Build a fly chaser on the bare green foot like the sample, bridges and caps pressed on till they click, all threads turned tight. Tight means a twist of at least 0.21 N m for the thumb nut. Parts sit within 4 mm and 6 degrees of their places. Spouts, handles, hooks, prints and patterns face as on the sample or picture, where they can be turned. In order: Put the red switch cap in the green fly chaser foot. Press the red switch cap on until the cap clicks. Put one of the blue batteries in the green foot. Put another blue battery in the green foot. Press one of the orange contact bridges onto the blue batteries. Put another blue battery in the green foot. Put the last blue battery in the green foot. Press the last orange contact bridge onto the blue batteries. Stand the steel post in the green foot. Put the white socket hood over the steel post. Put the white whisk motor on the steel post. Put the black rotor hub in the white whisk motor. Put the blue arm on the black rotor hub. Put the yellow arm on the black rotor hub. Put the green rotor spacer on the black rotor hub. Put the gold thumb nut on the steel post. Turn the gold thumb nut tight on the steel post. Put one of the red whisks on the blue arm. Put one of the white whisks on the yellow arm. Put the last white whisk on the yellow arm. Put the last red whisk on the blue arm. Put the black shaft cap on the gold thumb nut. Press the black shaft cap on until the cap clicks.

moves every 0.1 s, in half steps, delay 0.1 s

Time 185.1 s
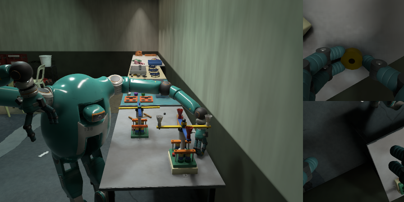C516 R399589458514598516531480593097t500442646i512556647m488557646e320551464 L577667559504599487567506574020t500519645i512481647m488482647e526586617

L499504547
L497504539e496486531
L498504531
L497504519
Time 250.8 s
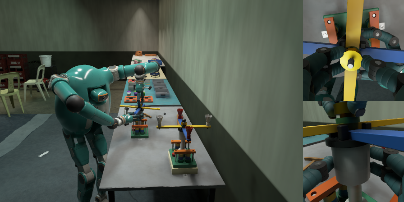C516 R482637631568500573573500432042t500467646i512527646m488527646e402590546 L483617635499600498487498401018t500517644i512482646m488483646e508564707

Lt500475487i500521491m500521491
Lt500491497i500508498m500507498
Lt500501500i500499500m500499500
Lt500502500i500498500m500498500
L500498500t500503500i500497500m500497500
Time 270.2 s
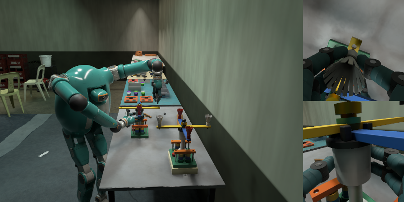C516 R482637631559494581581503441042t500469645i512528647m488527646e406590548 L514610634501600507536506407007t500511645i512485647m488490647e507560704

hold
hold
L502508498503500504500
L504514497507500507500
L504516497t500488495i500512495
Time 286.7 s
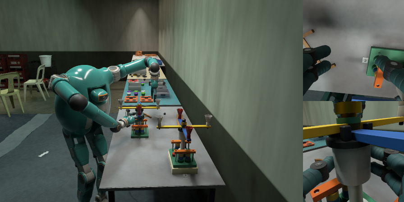C516 R482637631559494581581503441042t500468645i512528647m488527646e406590548 L513620675499600503511503401061t500539645i512462646m488461647e495560746

L582536560500494500500
L582536560500494500500
L582534560500494498500
L582534560498494498500
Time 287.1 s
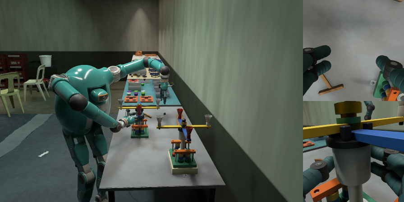C516 R482637631559494581581503441042t500468645i512528647m488527646e406590548 L529627686498600503515503401061t500539645i512462646m488461647e494562749

L582536560498494498500
L580538560500494498500e509514492
L580540558500496498500e515514483
L578542557500496498500
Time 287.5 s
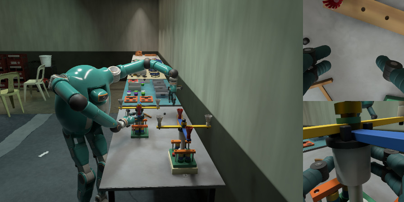C516 R482637631559494581581503441042t500468645i512528647m488527646e406590548 L547635699498600501520501402061t500539645i512462646m488461647e495565749

L570546550
L549542536
L526534520
L510518508
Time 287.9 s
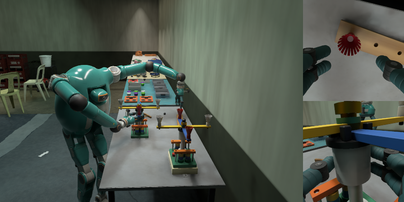C516 R482637631559494581581503441042t500468645i512528647m488527646e406590548 L562644710498600500522501402061t500539645i512462646m488461647e499570744

hold
hold
L500500500500498500500
hold
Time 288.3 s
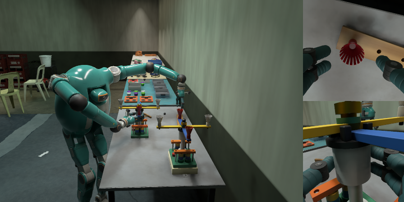C516 R482637631559494581581503441042t500468645i512528647m488527646e406590548 L563646711499600500522501402061t500539645i512462646m488461647e499572744

hold
L500514498t500496500i500504500m500504500
L502532498t500495500i500505500m500505500
L500554500m500505500
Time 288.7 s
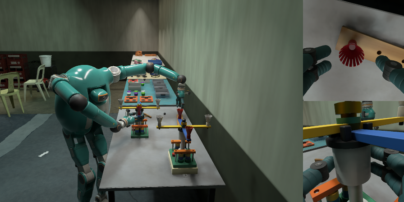C516 R482637631559494581581503441042t500468645i512528647m488527646e406590548 L563649711499600500523501403058t500538645i512463646m488463647e499572744

L500564500t500495500i500505500m500505500
L500552500t500495500i500505500m500505500
L500532500t500495500m500505500
L498514500t500495500i500505500m500505500
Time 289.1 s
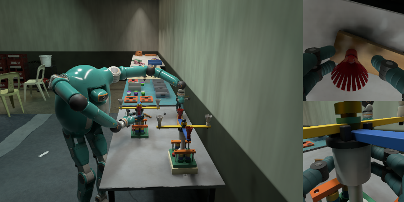C516 R482637631559494581581503441042t500468645i512528647m488527646e406590548 L564660711499600500523501403046t500532645i512469646m488468647e501577742

Lt500495500i500505500m500505500
L500500500t500495500m500505500
Lt500495500i500505500m500505500
Lt500495500i500504500m500505500
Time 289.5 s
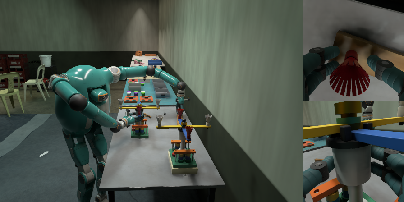C516 R482637631559494581581503441042t500468645i512528647m488527646e406590548 L563661711499600500523501403035t500526645i512474646m488474647e501578742

Lt500495500i500504500m500505500
Lt500495500i500504500m500505500
Lt500495500i500504500m500505500
Lt500496500i500504500m500505500
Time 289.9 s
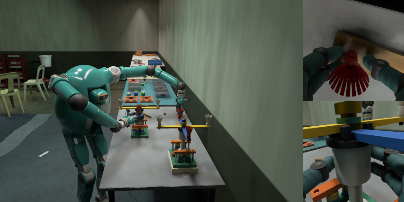C516 R482637631559494581581503441042t500468645i512528647m488527646e406590548 L563661710499600500523501403024t500521645i512479646m488480647e501578741

Lt500496500i500504500m500505500
Lt500496500i500504500m500505500
Lt500496500i500504500m500505500
Lt500496500i500504500m500505500
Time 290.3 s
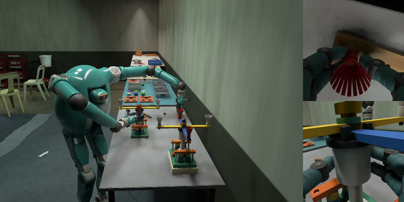C516 R482637631559494581581503441042t500468645i512528647m488527646e406590548 L563661710499600500523501403015t500516645i512483646m488485647e501578741

Lt500496500i500504500m500505500
Lt500501500i500505500m500501500
Lt500498499i500501500m500502499
L500498500t500493497i500504498m500506497
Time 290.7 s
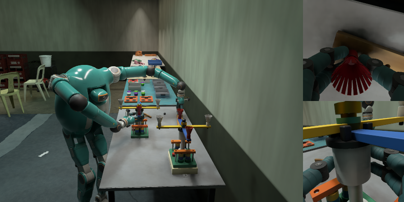C516 R482637631559494581581503441042t500468645i512528647m488527646e406590548 L563661711499600500523501403011t500515646i512486647m488487647e501578741

L500484500t500487495i500506497m500509496
L500464500t500490496i500506497m500507497
L496434499500502500500
L489412494500504500500
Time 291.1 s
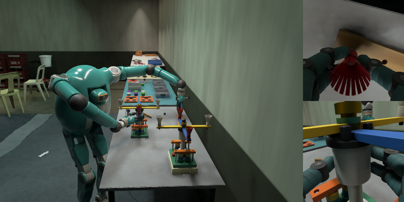C516 R482637631559494581581503441042t500468645i512528647m488527646e406590548 L563656711499600500522501403008t500513645i512486646m488488646e500576742

L470408483500510500500
L450416473500516500500t500492497
L434428463500518500500
L425440459500520502500t500490496i500507498m500508497
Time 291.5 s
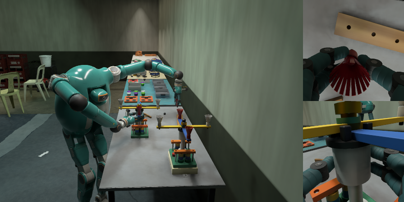C516 R482637631559494581581503441042t500468645i512528647m488527646e406590548 L555637706500600501514501401008t500513645i512486646m488488646e496567748

L421448456498522502500t500489495i500508497m500509496
Ri500487496m500491498 L416454453498522500500t500488495i500509497m500510496
L414458453498522500500
L414460453498520502500
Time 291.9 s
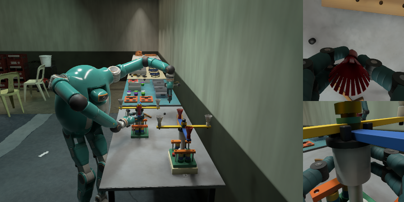C516 R482637631559494581581503441042t500468645i512528647m488527646e406590548 L537625697501600500497500400008t500512645i512486646m488489646e490560754

L414460451498520502500
L414460451500522502500
L414460453500522500500
L412460453498522500500
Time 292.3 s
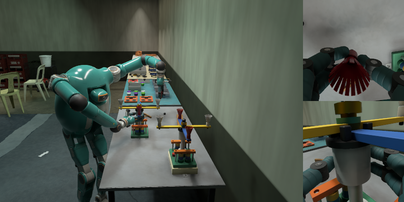C516 R482637631559494581581503441042t500468645i512528646m488527646e406590548 L516616685501600500479500402008t500512645i512486646m488489646e488557755

L412460451498522502500e509488484
L414462451498520502500
L414466451498520502500
L412476451498520502500
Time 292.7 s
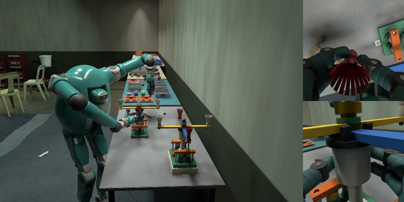C516 R482637631559494581581503441042t500468645i512528646m488527646e406589548 L499608676501600499466500406008t500512645i512486646m488489646e490555752

L412494453498518502500
L421514458500516502500
L450528473
L477532488
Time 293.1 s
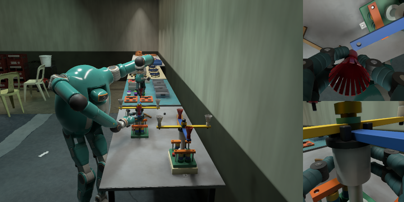C516 R482637631559494581581503441042t500468645i512528646m488527646e406590548 L481608667500600499453500411008t500512645i512486646m488489646e497556741

L493522497498502500500
hold
hold
hold
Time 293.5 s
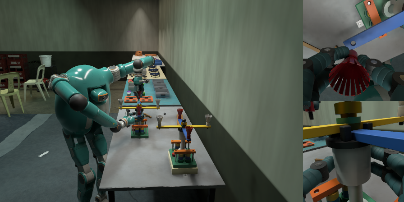C516 R482637631559494581581503441042t500468645i512528646m488527646e406589548 L479612666500600499453499412008t500512645i512486646m488489646e499558739

L505504495502500500500
L508510490504500497500
L506512491503500495500
L503510493
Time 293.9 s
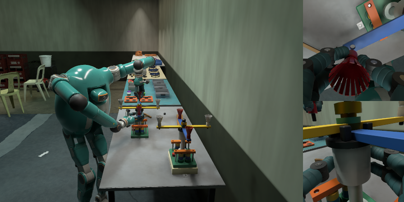C516 R482637631559494581581503441042t500468645i512528646m488527646e406590548 L481613665501600501453501412008t500512645i512486646m488489646e500558737

L502510498502500498500
L500514500500500500500
L499522506492500499500
L500526512484500499500
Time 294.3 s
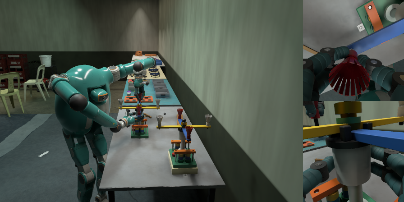C516 R482637631559494581581503441042t500468645i512528646m488527646e406589548 L481616664503600500453501412008t500512645i512486646m488489646e501560735

L500518510487500498500
hold
Lt500490496m500508497
Lt500489495m500509497
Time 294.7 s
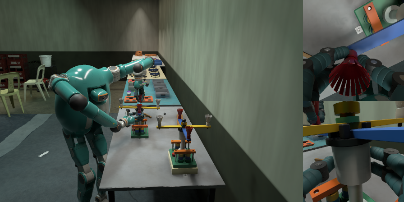C516 R482637631559494581581502441042t500468645i512528646m488527646e406589548 L481619666504600493453496412008t500512645i512486646m488489646e498560742

hold
L500504500498500500500
L498514500496500501500e499516506
L496522501494500499500e502536510
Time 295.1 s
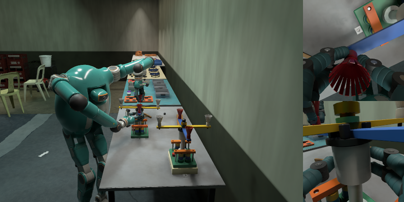C516 R482637631559494581581502441042t500468645i512528646m488527646e406589548 L481620666504600492453495412008t500512645i512486646m488488646e498560742

L498524498e513568504
L500520498496500501500e513582502
L500516500496498501500e508576501
L502504500498498500500e505556495
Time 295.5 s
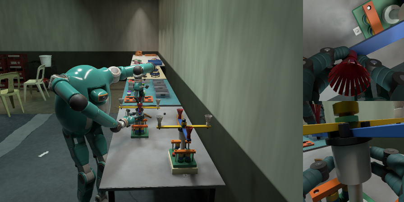C516 R482637631559494581581502441042t500468645i512528646m488528646e406590548 L481624666504599489453492412007t500512645i512486646m488488646e499572743

L499494496506500501500
L500482490513500502500
L500482488516500501500t500491497m500508497
L501484492514500499500t500493497i500507497m500507497
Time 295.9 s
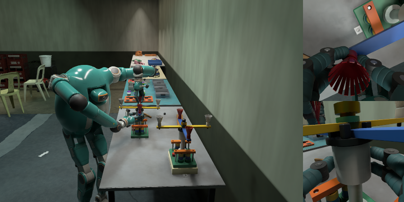C516 R482637631559494581581502441042t500468645i512528646m488528646e406590548 L481622665503600495453497412007t500512645i512486646m488488647e502580739

hold
Lm500507498
L500498500m500506498
hold
Lt500494498i500505498m500504498
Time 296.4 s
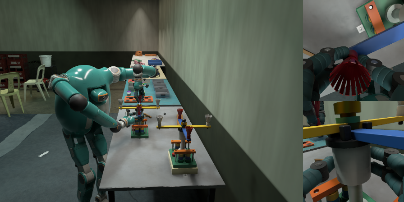C516 R482637631559494581581503441042t500468645i512528646m488528646e406590548 L481620664503600500453501412008t500513645i512486646m488488647e505580732

L500500500t500498500i500501500m500501500
Lt500501500i500499500m500499500e498488500
Ri500488498 Lt500502500i500498500m500498500
L500496500t500504500i500497500m500497500e498482502
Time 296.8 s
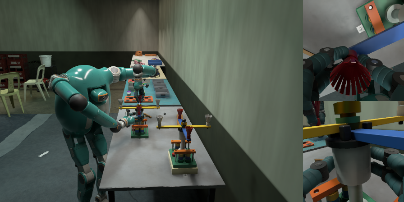C516 R482637631559494581581503441042t500468645i512528646m488528646e406590548 L481620664504600500453501412011t500514646i512485646m488487647e505579733

L500482500t500505500i500496500m500495500e498478500
L500464502502498500500t500513500i500486500m500485499
L505434505502496500500t500515500i500485500m500483499
L513418514500492502500i500489500m500487500e487440517
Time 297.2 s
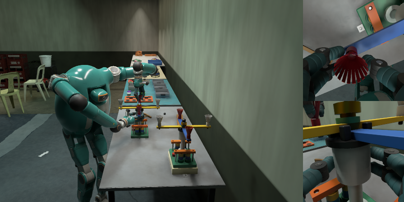C516 R482637631559494581581503441042t500468645i512528646m488528646e406590548 L481614665504600500454502411027t500522646i512477647m488479647e504575733

L529426535500486502500t500507500e469432553
L543452557500484500500e455452575
L553496567500482500500e443468590
L556532571500482502500
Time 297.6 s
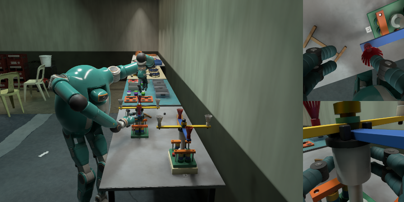C516 R482637631559494581581503441042t500468645i512528646m488528646e406590548 L488601674503600500463501407045t500532646i512469647m488469647e499563742

L556554571502482502500
L551562568502482500500
L551566566500484500500
L551566566500484500500
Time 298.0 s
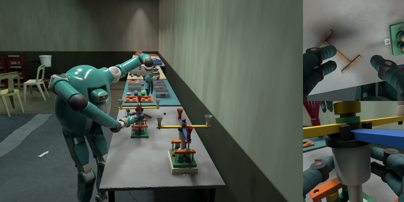C516 R482637631559494581581503441042t500468645i512528646m488528646e406590548 L500613689501600501477501403046t500532646i512469647m488469647e483555759

L550566564500482500500
L549566564500482500500
L549564564500482500500
L549564564500482500500
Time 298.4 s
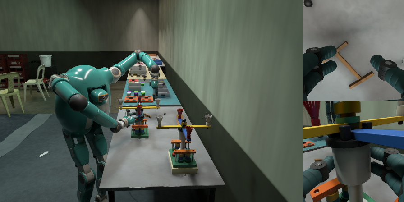C516 R482637631559494581581503441042t500468645i512528646m488528646e406590548 L511628703500600501490501401046t500532646i512469647m488469647e475548763

L549566566500482500500
L549566564502482500500
L548568562502482500500
L548568560500484500500
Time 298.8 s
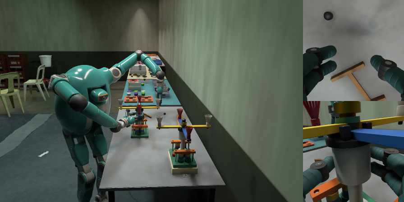C516 R482637631559494581581503441042t500468645i512528646m488528646e406590548 L522642717499600501504501400046t500532646i512469647m488469647e476549763

L543570557500486500500
L538568550500490498500
L525554534500494498500
L512536518
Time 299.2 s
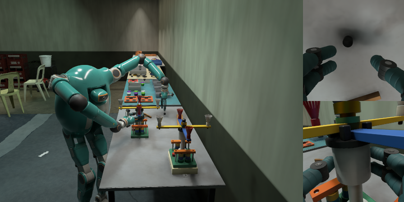C516 R482637631559494581581503441042t500468645i512528646m488528646e406590548 L531657728499600500513501401046t500532646i512469647m488469647e480556763

L505518505
L502506502502500500500
hold
hold
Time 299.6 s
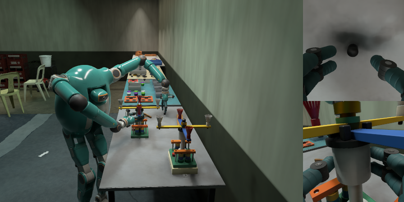C516 R482637631559494581581502441042t500468645i512528646m488528646e406590548 L533661730499600501514501401046t500532646i512469647m488469647e482559763

hold
Lt500499500i500501500m500501500
L500514498t500495500i500505500m500505500
L502530498
L502534500t500495500i500505500m500505500
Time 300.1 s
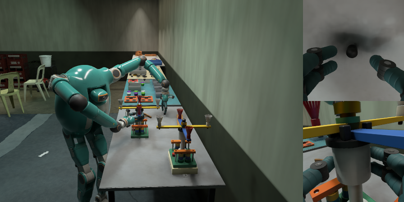C516 R482637631559494581581502441042t500468645i512528646m488528646e406590548 L533663729499600501514501401041t500530646i512472647m488471647e482560763

L502526500t500495500i500505500m500505500
L500516500t500495500i500505500m500505500
Lt500495500i500505500m500505500
Lt500495500i500505500m500505500
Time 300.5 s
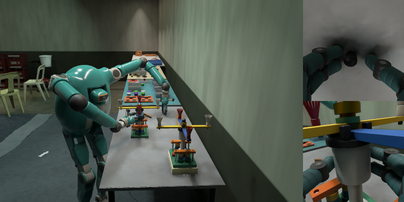C516 R482637631559494581581502441042t500468645i512528646m488528646e406590548 L533667729499600501514501401030t500524646i512477647m488477647e484564762

Lt500495500i500505500m500505500
Lt500495500i500505500m500505500
Lt500495500i500505500m500505500
Lt500495500i500505500m500505500
